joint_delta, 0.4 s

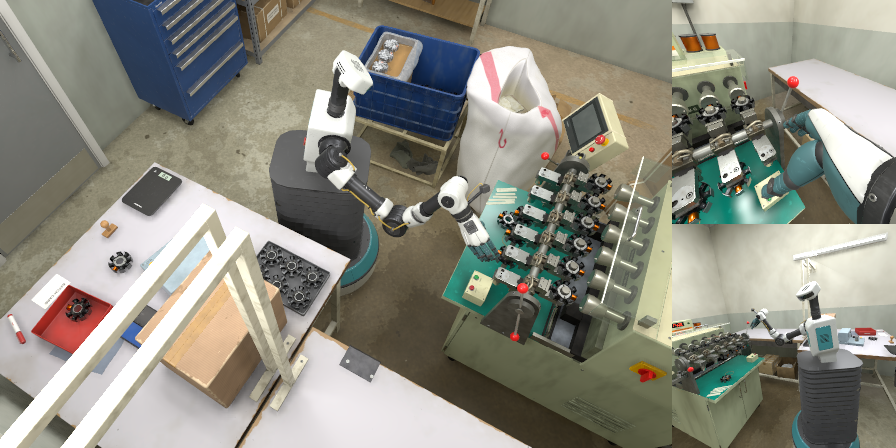R joints 65 23 95 -5 -103 66, 625 -440 1085, 57 13 -81, 32 -95 7, 96, tips 15 -9 124, 21 102 125, 4 102 125, -13 103 121, -28 102 104. Torso joints 222. Base. Camera 217 -1288 2469, -7 52 -85, 99 13 0

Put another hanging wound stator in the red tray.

R448448538445508516500t500498499i500503499m500503500r501503501l500502499 B500500500
